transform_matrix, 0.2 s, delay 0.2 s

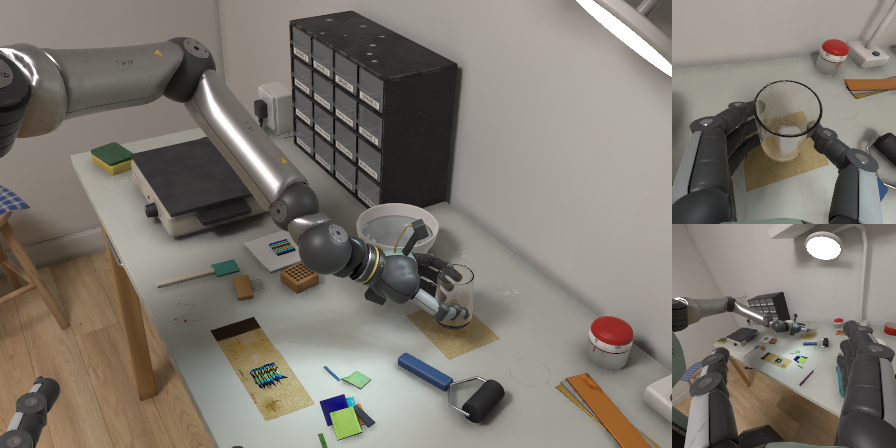R 475 -116 383, 9 99 -7, 98 -10 -19, 126, tips 0 -75 145, 23 74 147, 0 74 147, -23 74 147. L 623 514 62, 77 39 -51, 45 -89 1, 52, tips 0 36 144, 23 -30 146, 0 -34 146, -23 -33 146. Camera 703 -391 768, -24 81 -54, 96 28 0
right matrix: 0.196 0.977 0.086 0.475 0.053 -0.098 0.994 -0.116 0.979 -0.190 -0.071 0.383; gripper: 0.126; thumb: 0.000 -0.075 0.145; index: 0.023 0.074 0.147; middle: 0.000 0.074 0.147; ring: -0.023 0.074 0.147
left matrix: 0.452 0.451 0.769 0.623 0.235 -0.892 0.385 0.514 0.860 0.006 -0.510 0.062; gripper: 0.052; thumb: 0.000 0.036 0.144; index: 0.023 -0.030 0.146; middle: 0.000 -0.034 0.146; ring: -0.023 -0.033 0.146

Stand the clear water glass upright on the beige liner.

right matrix: 0.195 0.977 0.086 0.475 0.052 -0.098 0.994 -0.115 0.979 -0.189 -0.070 0.383
left matrix: 0.453 0.445 0.773 0.624 0.228 -0.896 0.382 0.513 0.862 0.003 -0.507 0.043; gripper: 0.037; thumb: 0.000 0.009 0.137; index: 0.023 -0.016 0.143; middle: 0.000 -0.018 0.143; ring: -0.023 -0.017 0.143
